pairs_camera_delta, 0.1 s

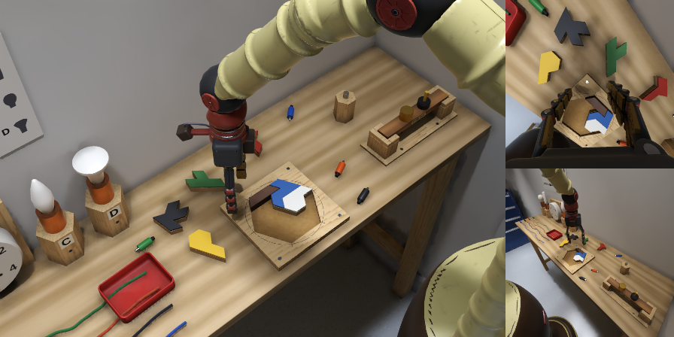R -39 41 1246, 3 63 78, 4 -78 63, 77. Camera 1060, -2 -63 -78

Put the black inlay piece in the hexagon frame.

position x=-61 y=+12 z=-5 rotation rx=-0.5 ry=-7.8 rz=-9.1
